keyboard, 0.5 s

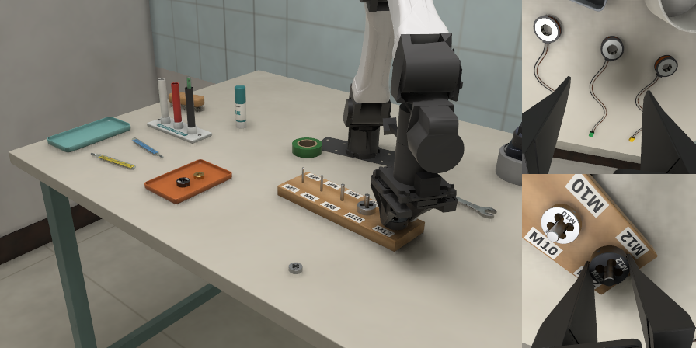R 201 457 759, 1 100 0, 98 -1 20, 37. L 516 376 463, 3 100 -1, 83 -3 -56, 75. Camera 491, -1 45 89, 100 2 0

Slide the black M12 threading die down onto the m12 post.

R> a2 r4 w3 i1 z15
